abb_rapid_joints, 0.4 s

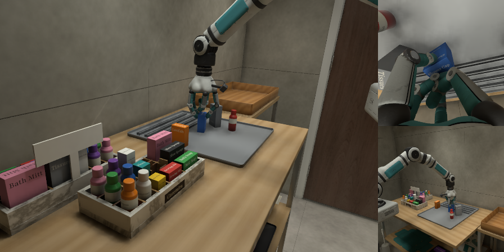R joints 21 52 78 0 50 -32, 659 -227 72, 0 0 -100, 98 19 0, 26, tips 0 -24 146, -21 7 91, 11 16 147, -11 16 147, 14 4 118. Torso joints 721. Base. Camera 377 707 354, 32 -89 -32, -94 -35 5
MoveAbsJ [20.7,52.1,77.7,-0.1,49.9,-31.8], vmax, fine, tool0;
g_MoveTo 25.9;
Set_thumb [0.0,-24.5,146.3];
Set_index [-20.6,7.3,91.5];
Set_middle [10.6,15.8,146.9];
Set_ring [-11.2,15.8,147.2];
Set_little [13.8,4.5,117.8];
Set_torso [720.6];
Set_base [0.0,0.0,0.0];

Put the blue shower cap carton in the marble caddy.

MoveAbsJ [20.8,50.1,78.1,-0.1,51.6,-31.9], vmax, fine, tool0;
g_MoveTo 10.5;
Set_thumb [0.0,-17.0,143.4];
Set_index [-20.6,6.1,93.7];
Set_middle [8.1,8.8,143.9];
Set_ring [-8.2,10.3,144.7];
Set_little [16.9,5.4,113.6];
